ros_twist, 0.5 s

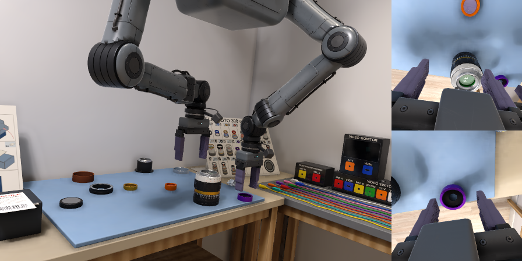R 25 -203 59, 0 0 -100, -2 -100 0, 68. L 119 -16 157, 0 0 -100, -1 -100 0, 94. Base. Camera -604 655 334, 73 -68 -10, -68 -73 9

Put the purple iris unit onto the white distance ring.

right_twist: {linear: {x: -0.011, y: 0.016, z: -0.007}, angular: {x: 0.00, y: 0.00, z: 0.00}}
right_gripper: {position: 0.068}
left_twist: {linear: {x: 0.169, y: 0.116, z: -0.077}, angular: {x: 0.00, y: 0.00, z: 0.00}}
left_gripper: {position: 0.064}
cmd_vel: {linear: {x: 0.000, y: 0.000}, angular: {z: 0.000}}
